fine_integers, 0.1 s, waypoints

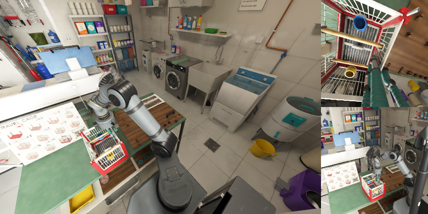R 551 104 145, 0 0 -100, 89 -45 0, 25. Base. Camera 6 116 799, 59 -47 -66, -62 -78 0
55100,10357,14538,26773,16410,-77,2537,0,0,0

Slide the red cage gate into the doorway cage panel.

55091,10448,14559,26753,16449,5,3044,-4,65,2
